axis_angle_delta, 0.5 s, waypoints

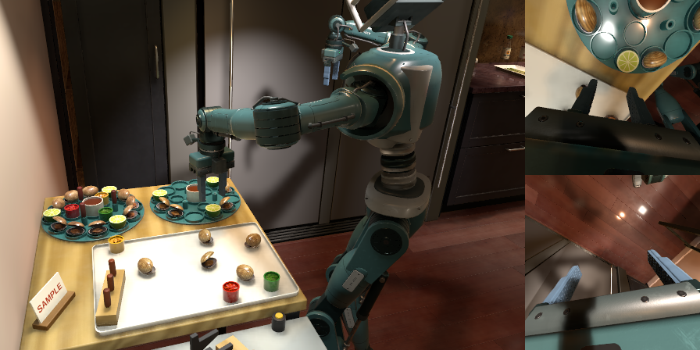R 324 -451 258, 0 0 -100, 0 100 0, 110. L 392 358 99, -1 0 -100, -49 -87 0, 50. Base. Camera -159 1307 671, 36 -83 -42, -91 -41 4

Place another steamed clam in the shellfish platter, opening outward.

right position: 0.0 0.0 0.0; rotation: -0.94 0.20 0.29 0.1
left position: -2.7 8.3 -2.3; rotation: -0.02 -0.03 1.00 0.5
